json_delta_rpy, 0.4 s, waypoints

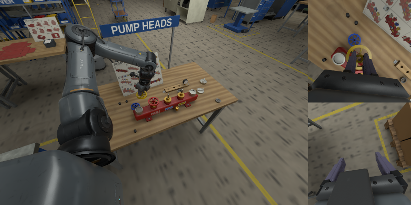R 348 -219 848, 48 0 -88, 0 -100 0, 94. L 235 632 1012, -18 24 -95, 79 61 0, 23. Base. Head 75 52. Camera 180 73 1594, 16 60 -78, 96 -26 0

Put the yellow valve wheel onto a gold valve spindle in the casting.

{"right": {"position": {"x": 0.0, "y": 0.1, "z": 0.3}}, "left": {"position": {"x": 151.5, "y": -15.0, "z": 46.6}, "rotation": {"roll": -0.1, "pitch": -0.3, "yaw": -27.9}, "grip": 0.12}, "base": {"forward": 0.1, "left": -0.1, "turn_left": 0.0}, "head": {"pan": -0.1, "tilt": 0.0}}
